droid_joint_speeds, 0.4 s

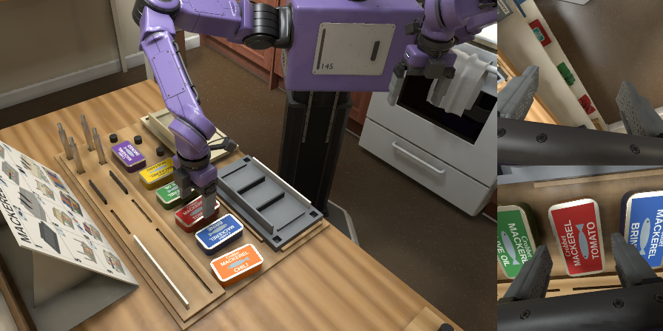R joints 138 63 25 101 -51 -80 93, 484 -404 62, 0 0 -100, 73 68 0, 72. L joints 142 40 69 123 100 100 -138, 345 97 258, 0 0 -100, 0 100 0, 94. Torso joints 749. Base. Camera 1132 -341 757, -74 6 -67, 4 100 4

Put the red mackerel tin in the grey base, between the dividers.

[-0.09, 0.00, 0.00, -0.01, -0.07, 0.12, -0.05, 0.24, 0.00, 0.00, 0.00, 0.00, 0.00, 0.00, 0.00, 0.00, 0.000, 0.000, 0.000, 0.000]
